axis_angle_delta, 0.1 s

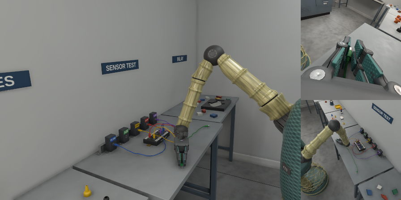R 610 -182 30, 3 94 -34, 100 -3 1, 13. Base. Camera 666 799 590, 9 -97 -23, -100 -9 -4

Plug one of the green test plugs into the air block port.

position: 0.1 -0.3 1.7; rotation: -0.94 -0.09 -0.32 0.1; gripper: 0.0
base: 0.0 0.0 0.0
